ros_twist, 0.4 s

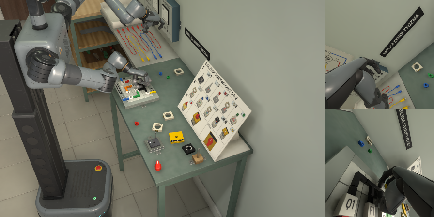R 480 156 23, 20 -40 -89, 98 6 20, 0, tips 17 35 107, 25 58 109, 6 45 67, -13 41 59. L 539 329 292, -8 33 -94, -86 -50 -10, 38, tips 17 -9 116, 27 -84 117, 6 -43 74, -13 -40 67. Camera 539 -1415 1292, 2 74 -67, 100 -4 -1

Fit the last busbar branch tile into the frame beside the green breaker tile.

right_twist: {linear: {x: 0.000, y: 0.000, z: 0.000}, angular: {x: 0.00, y: 0.00, z: 0.00}}
right_gripper: {position: 0.004}
right_thumb: {thumb_x: 0.000, thumb_y: -0.004, thumb_z: 0.001}
right_index: {index_x: 0.000, index_y: 0.004, index_z: 0.001}
right_middle: {middle_x: 0.000, middle_y: -0.001, middle_z: 0.004}
right_ring: {ring_x: 0.000, ring_y: -0.001, ring_z: 0.005}
left_twist: {linear: {x: 0.000, y: 0.000, z: 0.000}, angular: {x: 0.00, y: 0.00, z: 0.00}}
left_gripper: {position: 0.038}
left_thumb: {thumb_x: 0.000, thumb_y: 0.000, thumb_z: 0.000}
left_index: {index_x: 0.000, index_y: 0.000, index_z: 0.000}
left_middle: {middle_x: 0.000, middle_y: 0.000, middle_z: 0.000}
left_ring: {ring_x: 0.000, ring_y: 0.000, ring_z: 0.000}
